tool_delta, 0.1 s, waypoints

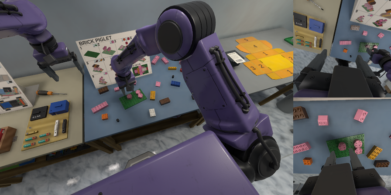R -112 555 402, 0 100 0, 87 0 50, 44. L -330 354 346, 0 100 0, 92 0 38, 94. Base. Camera 637, 0 84 54, 100 0 0

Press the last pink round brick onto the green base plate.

R500501496500499500500 L500500500
